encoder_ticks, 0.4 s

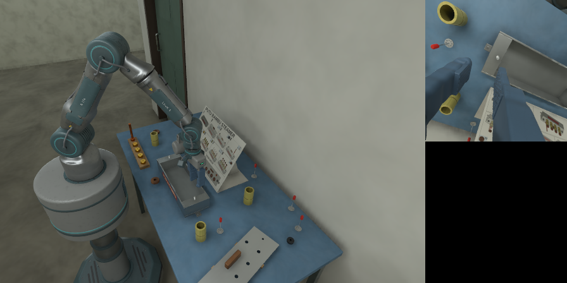R joints 33 27 116 0 36 -42, 433 -256 211, 0 0 -100, -16 99 0, 38. Torso joints 271. Base. Camera 108 -1001 1009, 39 70 -60, 88 -48 1
2419,2359,3373,2049,2458,1573,38,271,0,0,2048

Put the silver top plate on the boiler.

2419,2359,3372,2050,2460,1573,38,271,9,-108,2047
